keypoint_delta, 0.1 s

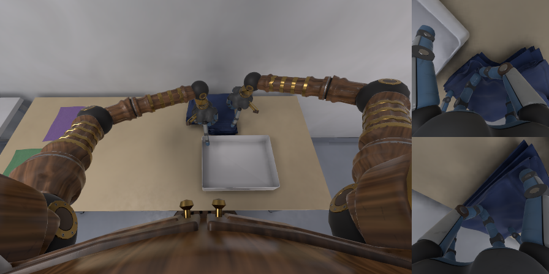R 168 809 629, -15 96 24, -99 -16 2, 0, tips 0 -5 178, 114 2 178, 0 8 178, -115 0 177. L 7 825 516, 12 99 0, -99 12 -3, 1, tips 0 10 174, 126 0 172, 0 -10 174, -125 0 172. Base. Camera 1704, 0 89 46, 100 0 0

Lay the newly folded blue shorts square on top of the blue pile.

R500501499500500501500500501t500528479i501498499m500460466r500500500 L500500500504499500495500500t500498499i495500503m500508496r508500504
